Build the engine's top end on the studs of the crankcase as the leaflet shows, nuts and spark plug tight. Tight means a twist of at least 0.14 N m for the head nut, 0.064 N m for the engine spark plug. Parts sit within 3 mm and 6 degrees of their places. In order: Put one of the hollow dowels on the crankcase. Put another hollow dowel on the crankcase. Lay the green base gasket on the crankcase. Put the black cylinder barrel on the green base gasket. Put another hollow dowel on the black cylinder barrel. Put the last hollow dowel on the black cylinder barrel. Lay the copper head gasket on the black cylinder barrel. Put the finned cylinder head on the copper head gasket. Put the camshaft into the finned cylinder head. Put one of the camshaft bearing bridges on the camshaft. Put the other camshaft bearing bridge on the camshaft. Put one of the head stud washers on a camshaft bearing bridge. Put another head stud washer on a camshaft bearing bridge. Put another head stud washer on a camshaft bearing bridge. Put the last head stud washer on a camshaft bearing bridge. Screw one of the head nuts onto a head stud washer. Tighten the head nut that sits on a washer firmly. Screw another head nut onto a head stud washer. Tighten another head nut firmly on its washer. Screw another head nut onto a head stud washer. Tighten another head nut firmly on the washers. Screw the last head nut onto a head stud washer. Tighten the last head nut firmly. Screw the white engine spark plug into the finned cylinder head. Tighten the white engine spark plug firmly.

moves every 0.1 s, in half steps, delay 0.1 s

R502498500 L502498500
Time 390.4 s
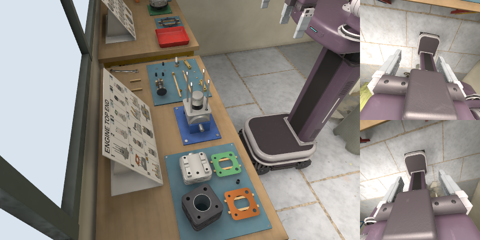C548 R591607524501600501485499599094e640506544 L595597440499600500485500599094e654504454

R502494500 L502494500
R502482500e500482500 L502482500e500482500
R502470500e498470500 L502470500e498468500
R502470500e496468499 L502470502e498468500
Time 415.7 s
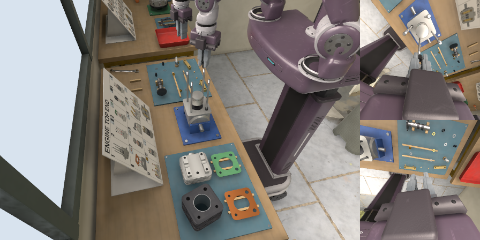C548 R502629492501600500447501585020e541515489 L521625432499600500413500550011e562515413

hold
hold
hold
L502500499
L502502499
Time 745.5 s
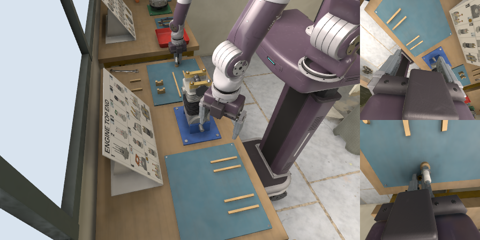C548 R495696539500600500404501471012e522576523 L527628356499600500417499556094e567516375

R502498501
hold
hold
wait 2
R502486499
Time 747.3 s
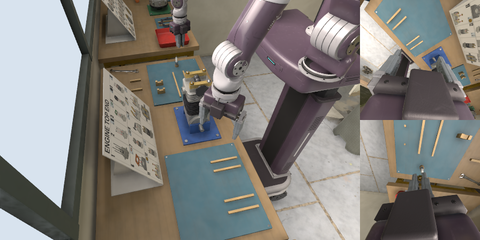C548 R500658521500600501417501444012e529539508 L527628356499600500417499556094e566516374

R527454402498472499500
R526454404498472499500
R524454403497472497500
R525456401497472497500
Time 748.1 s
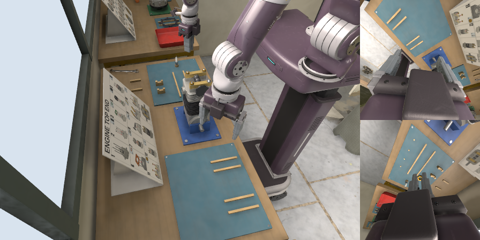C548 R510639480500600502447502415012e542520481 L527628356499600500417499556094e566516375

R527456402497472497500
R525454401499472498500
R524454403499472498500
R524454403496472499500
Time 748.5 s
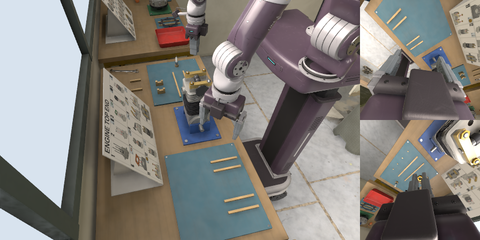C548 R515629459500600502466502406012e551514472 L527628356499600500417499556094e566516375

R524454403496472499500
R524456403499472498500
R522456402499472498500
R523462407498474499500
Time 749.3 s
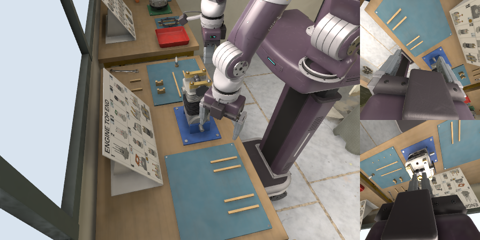C548 R524615421499600503507503400012e560512457 L527628356499600500417499556094e566516375

R503562488498472499500
R502552499499476502500
R501532502498480501500
R501514502
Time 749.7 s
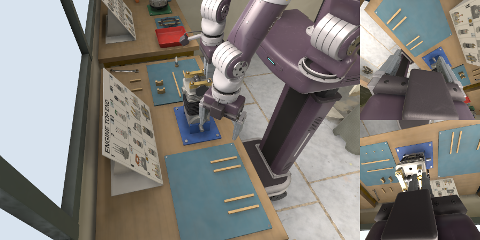C548 R524627417500600502526502403012e556518451 L527628356499600500417499556094e566516374

R501504502500496500500
hold
hold
hold
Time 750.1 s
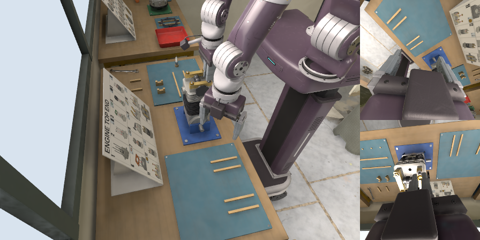C548 R524629417500600502531501405012e555519450 L527628356499600500417499556094e566516375

hold
hold
R503500505
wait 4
R503500503
R505504504
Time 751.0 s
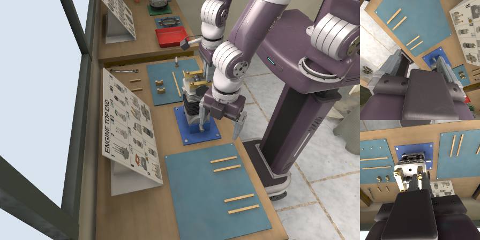C548 R524629417500600502531501405012e555519450 L527628356499600500417499556094e566516374

R505506504498502499500
R505508504
R503508503
hold
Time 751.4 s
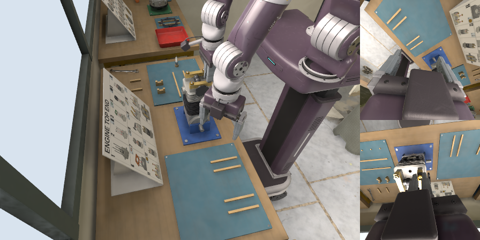C548 R525630417500600501530501405012e555519450 L527628356499600500417499556094e566516374

R501504504500506500500
R501500504500544500500
R501500504500584500500
R501500504500600500500
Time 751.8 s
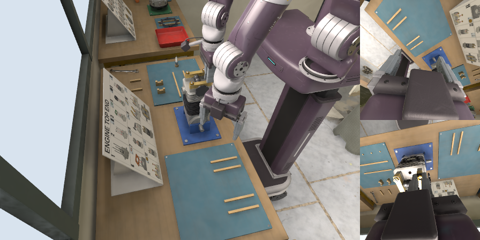C548 R525631417501600501517500401012e554520450 L527628356499600500417499556094e566516374

R501500504500604500500
R501500504500606500500
R501500504500606500500
R501500504500606500500
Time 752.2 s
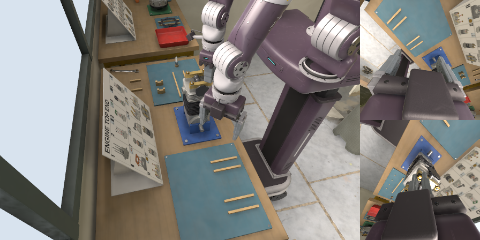C548 R525631417500600500443500418012e555520450 L527628356499600500417499556094e566516374

R501500504500604500500
R501500504500604500500
R501500504500604500500
R501500504500606500500
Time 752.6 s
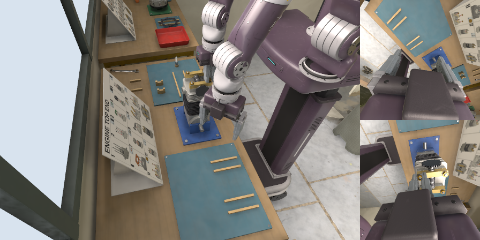C548 R525631417500600500402500482012e555520450 L527628356499600500417499556094e566516374

R503500505501606498500
R503500505500604500500
R503500505500604500500
R503500505500604500500
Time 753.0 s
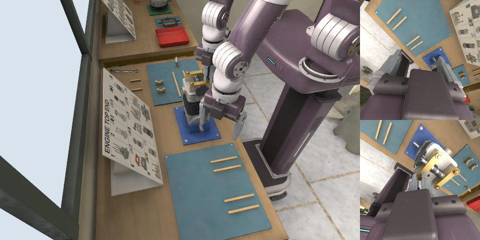C548 R525631417500600501419500558012e555520449 L527628356499600500417499556094e566516374

R503500505500604500500
R503500505500604500500
R503500505500606500500
R501500504498606499500
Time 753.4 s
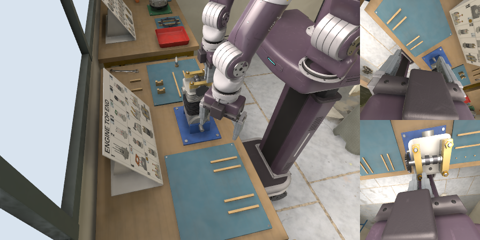C548 R525631417500600501484499599012e555520449 L527628356499600500417499556094e566516375

R501500504498604499500
R501500504500604500500
R501500504500604500500
R501500504500604500500
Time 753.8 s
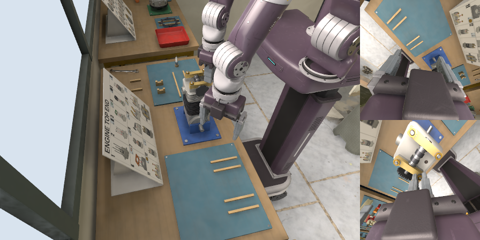C548 R525631417500600501559499581012e555520449 L527628356499600500417499556094e566516375

R501500504500604500500
R501498504500606500500
R501498504500598500500
R501498504500560500500
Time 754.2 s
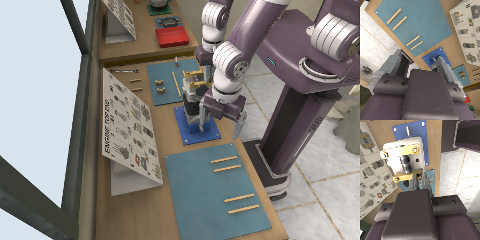C548 R525631417500600501599500514012e555520449 L527628356499600500417499556094e566516375

R501498504500522500500
hold
hold
R501498504500498500510
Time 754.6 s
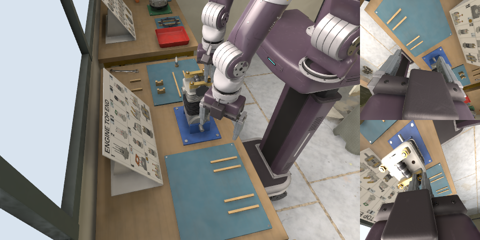C548 R525631417500600501599500487012e555520449 L527628356499600500417499556094e566516375

R501498504500498500508
hold
hold
R504498501500492500500
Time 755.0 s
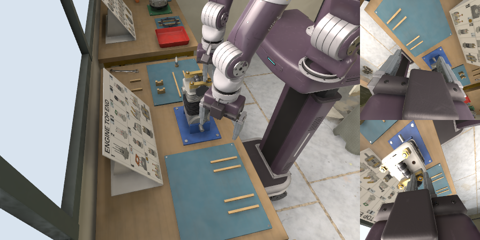C548 R525631417501600501599500487020e554520450 L527628356499600500417499556094e566516375

R504498501500454500500
R501498502500414500500
R501498502500398500500
R501500502500394500500
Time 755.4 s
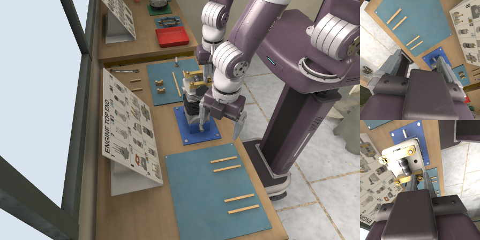C548 R525631417501600501598499520020e555520449 L527628356499600500417499556094e566516374

R501500502500394500500
R501498502500392500500
R501498502500392500500
R501498502498394499500
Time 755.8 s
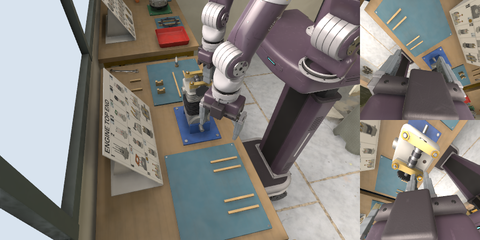C548 R525631417500600501553499585020e555520449 L527628356499600500417499556094e566516374

R501498502498394499500
R501498502500394500500
R501498502502394501500
R501498502500394500500
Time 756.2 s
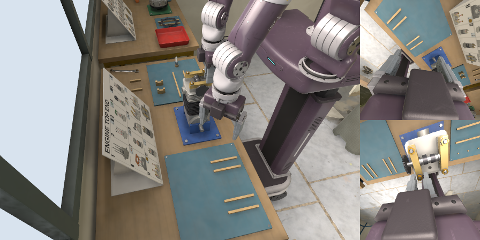C548 R525631417501600501476500597020e554520450 L527628356499600500417499556094e566516374

R502498501500392500500
R501498502499394502500
R501498502500394500500
R503498503500394500500
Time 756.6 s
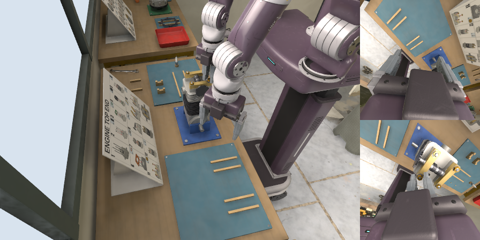C548 R525631417500600501413500550020e555520450 L527628356499600500417499556094e566516374

R501500502500394500500
R501498502500394500500
R501498502500394500500
R501498502499392502500
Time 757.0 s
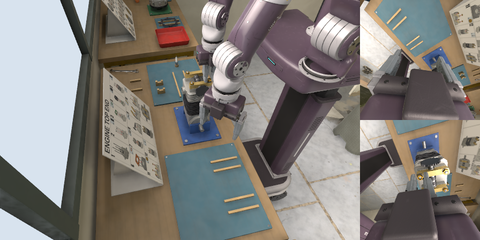C548 R525631418501600501404501472020e554520449 L527628356499600500417499556094e566516374

R501498502499394502500
R502498501500394500500
R502498501500394500500
R501498502500394500500
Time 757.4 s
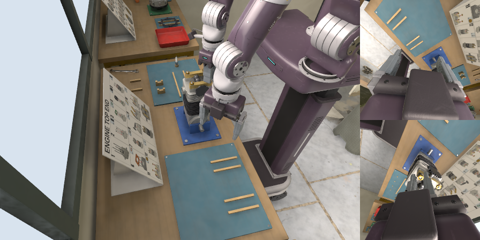C548 R525631417500600501454501411020e555520449 L527628356499600500417499556094e566516374

R501498502500394500500
R501498502500402500500
R501498502498436499500
hold
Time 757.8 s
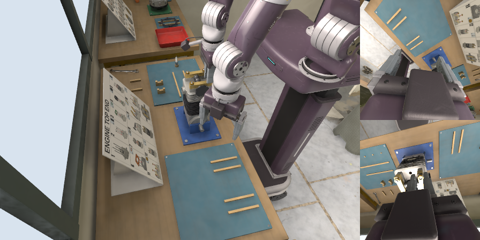C548 R525631417500600501529501404020e555520449 L527628356499600500417499556094e566516374

hold
R501500502500500500493
hold
R501498502499502502494
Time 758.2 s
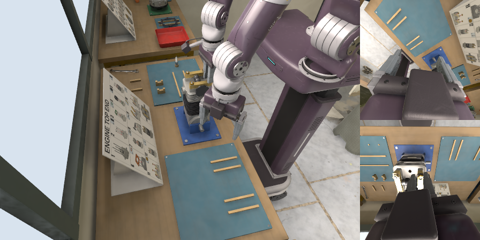C548 R525631417501600501539500408015e554520450 L527628356499600500417499556094e566516374

hold
R501498504500508500500
R501498504500544500496
R501498504500584500500
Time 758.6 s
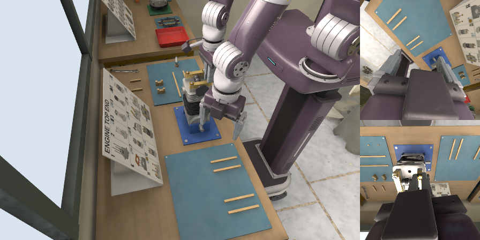C548 R525631417500600500537500407012e555520450 L527628356499600500417499556094e566516374

R501498504500604500500
R501498504501608498500
R501498504501608498500
R501498504502608501500
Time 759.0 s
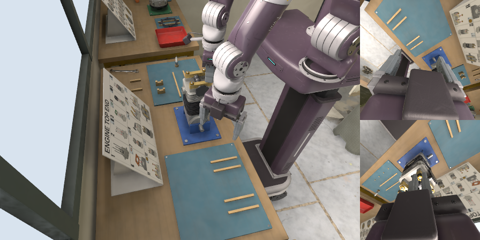C548 R525631417500600500468500405012e555520450 L527628356499600500417499556094e566516374

R501498504502608501500
R501498504500608500500
R501498504500608500500
R501498504500608500500
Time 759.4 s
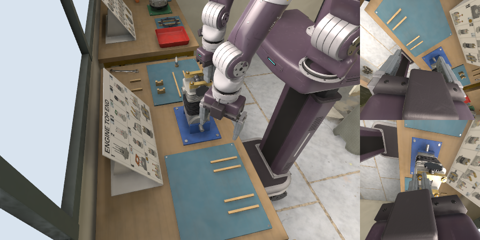C548 R525631417500600501409500458012e555520449 L527628356499600500417499556094e566516375

R501498504500608500500
R501498504500608500500
R503498505500606500500
R503498505500606500500
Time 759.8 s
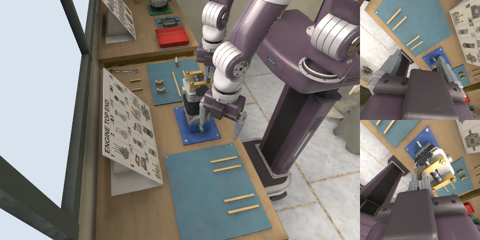C548 R525631417500600501407500536012e555520449 L527628356499600500417499556094e566516375

R503498505501608498500
R503498505501608498500
R503498505500608500500
R501498504500608500500
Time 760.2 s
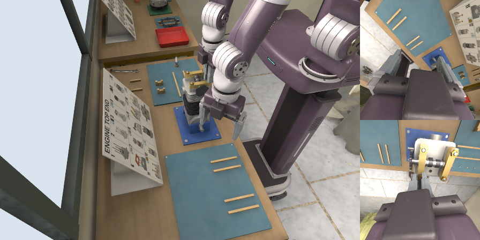C548 R525631417500600501461499592012e555520449 L527628356499600500417499556094e566516375

R501498504500608500500
R501498504500608500500
R501498504500608500500
R501498504500608500500
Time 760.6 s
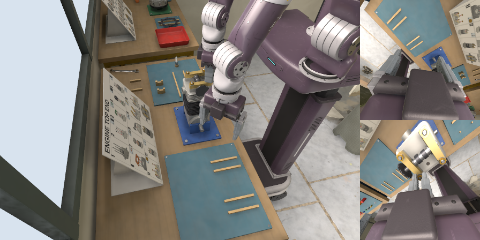C548 R525631417501600501540499592012e554520449 L527628356499600500417499556094e566516375

R501498504500608500500
R501498504500606500500
R501498504500606500500
R501498504500600500510
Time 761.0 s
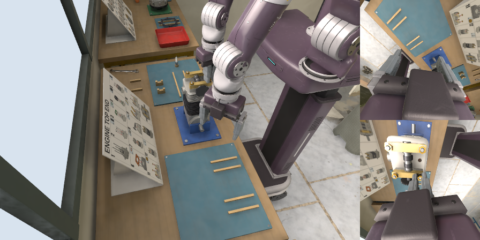C548 R525631417501600501594499535012e554520449 L527628356499600500417499556094e566516375

R501498504500562500508
R501498504500524500500
hold
hold
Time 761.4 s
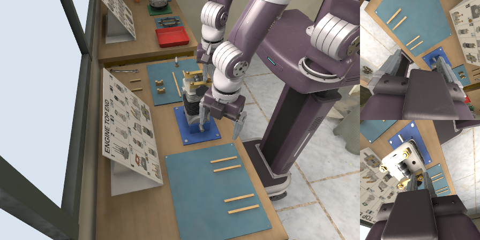C548 R525631418501600500599499488020e554520450 L527628356499600500417499556094e566516375

hold
hold
hold
R501500502499454502500
R502500501499410502500
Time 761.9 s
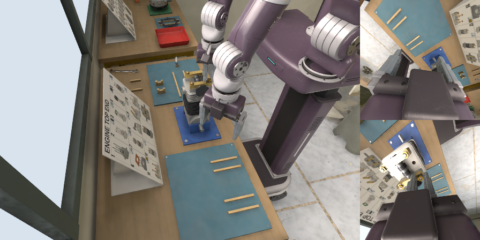C548 R525631418501600500600499492020e554520450 L527628356499600500417499556094e566516374

R504498501500394500500
R503498503500394500500
R501498502500394500500
R501498502500394500500
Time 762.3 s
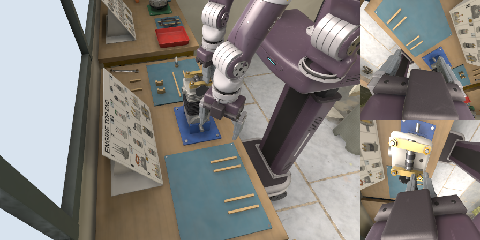C548 R525631417500600501576499565020e555520449 L527628356499600500417499556094e566516374

R501498502500392500500
R501498502500394500500
R501498502500394500500
R501500502500394500500
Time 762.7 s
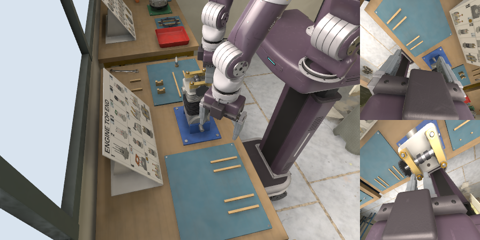C548 R525631417500600501506499600020e555520449 L527628356499600500417499556094e566516374

R501500502500394500500
R501498502500394500500
R501498502500394500500
R501498502500394500500
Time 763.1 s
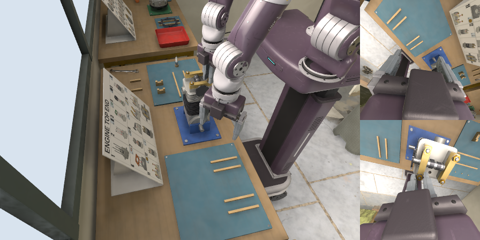C548 R525631418501600501432500573020e554520449 L527628356499600500417499556094e566516374

R501498502500394500500
R502498501499394502500
R502498501499392502500
R501498502500394500500
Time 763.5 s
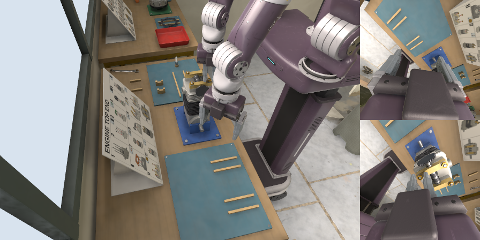C548 R525631417500600501400500502020e555520449 L527628356499600500417499556094e566516374

R501498502500394500500
R501500502500394500500
R503500503500392500500
R501498502500394500500
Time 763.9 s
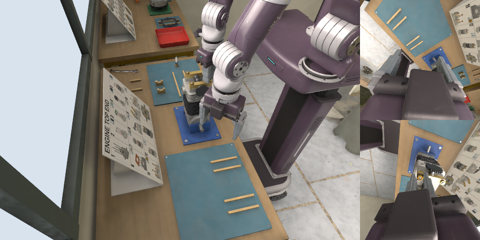C548 R525631417501600501430501429020e554520449 L527628356499600500417499556094e566516374

R501498502500394500500
R501498502500394500500
R501498502498394501500
R502498501498402501500
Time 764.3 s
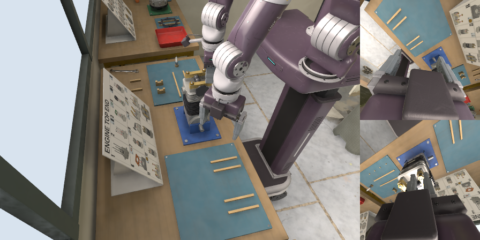C548 R525631417501600501502501400020e554520449 L527628356499600500417499556094e566516374

R501498502500438500500
hold
R501498502500496500500
R501498502500500500493
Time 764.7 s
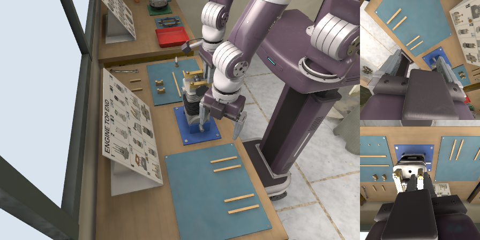C548 R525631418501600501539501408020e554520449 L527628356499600500417499556094e566516374

hold
R503500503500500500495
hold
R503500505500508500495
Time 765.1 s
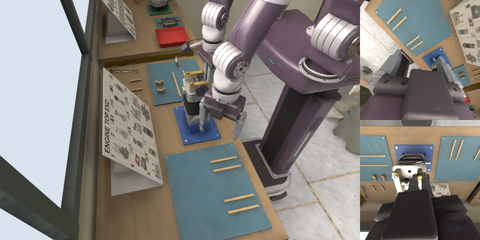C548 R525631417500600501539501408012e554520449 L527628356499600500417499556094e566516374

R501500504500546500504
R501500504500586500500
R501500504500604500500
R501500504500606500500
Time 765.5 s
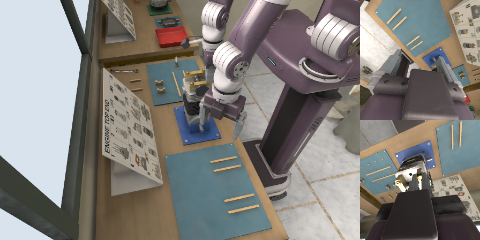C548 R525631417500600501497501400012e554520449 L527628356499600500417499556094e566516374

R501500504500606500500
R503500505500608500500
R503500505500608500500
R501500504500606500500
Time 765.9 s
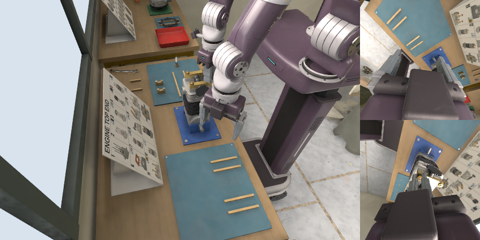C548 R525631417500600500426500433012e555520449 L527628356499600500417499556094e566516374

R501500504501606498500
R501500504501606498500
R501500504500606500500
R501500504500608500500
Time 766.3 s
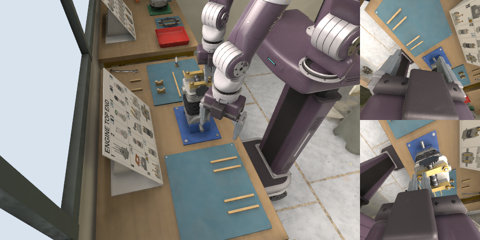C548 R525631417500600500400500507012e554520449 L527628356499600500417499556094e566516375

R501500504500606500500
R501500504500606500500
R501500504500606500500
R501500504500606500500
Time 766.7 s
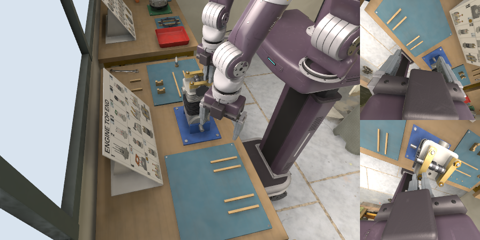C548 R525631417500600501436500577012e555520449 L527628356499600500417499556094e566516375

R501500504500606500500
R501500504500608500500
R501500504500606500500
R501500504500606500500
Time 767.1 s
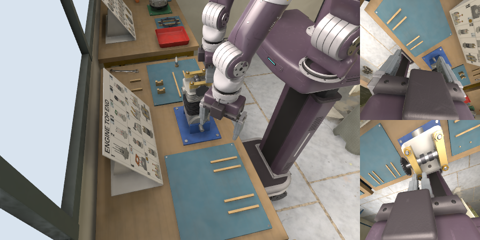C548 R525631417500600501511499599012e555520449 L527628356499600500417499556094e566516375

R501500504500606500500
R501500504500606500500
R501500504500606500500
R501500504500606500500
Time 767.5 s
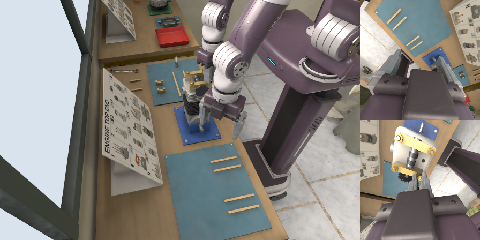C548 R525631417500600501579499561012e554520449 L527628356499600500417499556094e566516375

R501500504500608500500
R501500504500600500510
R501500504500562500508
hold
